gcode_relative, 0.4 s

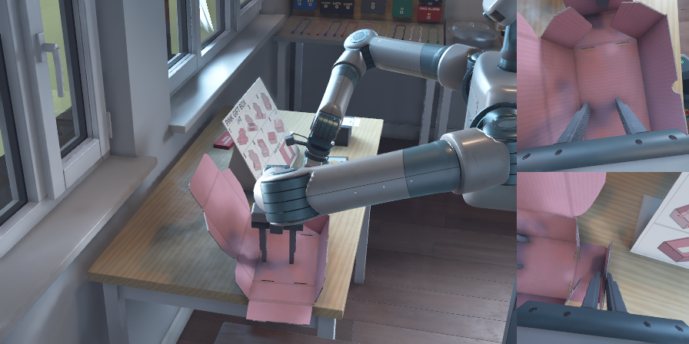R 546 -199 50, 27 3 -96, 10 -100 0, 14. L 557 27 17, 2 -20 -98, -100 -10 0, 60. Base. Camera 285 1499 1000, 19 -88 -44, -98 -22 0

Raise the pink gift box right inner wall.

T1 G91 G1 X-0.4 Y2.6 Z18.7 A-0.1 B0.0 C-0.1 S0.3
T2 G91 G1 X0.0 Y0.0 Z0.0 A0.0 B0.0 C0.0 S60.0
